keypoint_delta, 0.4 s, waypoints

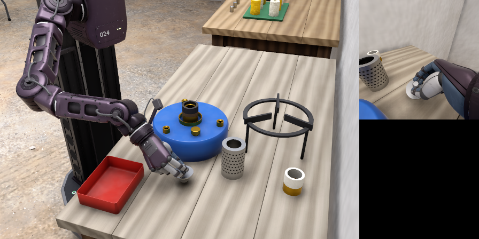R -12 623 719, 64 75 13, 21 -1 -98, 13, tips 12 24 104, 20 49 105, 5 50 105, -9 35 47, -18 35 42. Base. Camera 1474, -2 55 83, 100 3 0

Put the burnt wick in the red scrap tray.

R502444527486496563518496451t501469500i500536500m500533501r500499505l500499503 B500500500
